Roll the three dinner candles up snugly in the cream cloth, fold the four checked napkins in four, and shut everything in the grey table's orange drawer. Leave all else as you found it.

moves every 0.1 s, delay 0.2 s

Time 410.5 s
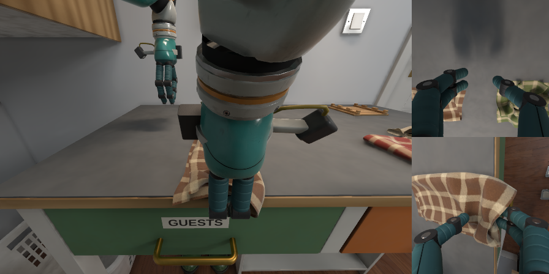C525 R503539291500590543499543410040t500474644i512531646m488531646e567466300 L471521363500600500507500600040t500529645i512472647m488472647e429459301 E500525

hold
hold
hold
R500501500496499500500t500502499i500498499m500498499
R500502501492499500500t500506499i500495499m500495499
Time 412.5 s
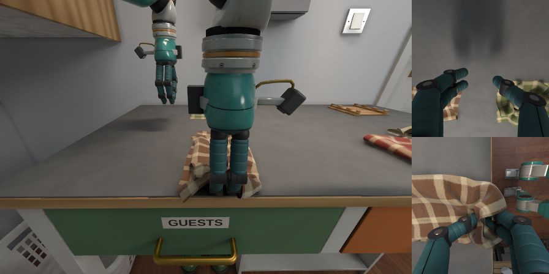C525 R503539291500600502499502400001t500491643i512510644m488510644e577466298 L471521363500600500507500600040t500529645i512472647m488472647e429459301 E500525

R500500504t500517491i500486494m500486494
R500500504t500518490i500485493m500485493
R500500504i500486493m500485493
R500499504t500517490i500486493
R500498503
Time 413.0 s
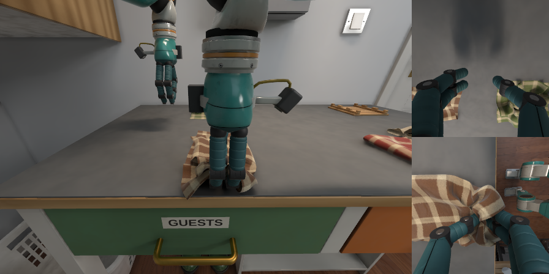C525 R503539293500600502499502400000t500494642i512507644m488508644e577466298 L471521363500600500507500600040t500529645i512472647m488472647e429459301 E500525

R500495503t500517491
R500492503
R500488505
R500486505i500485493
R500491504
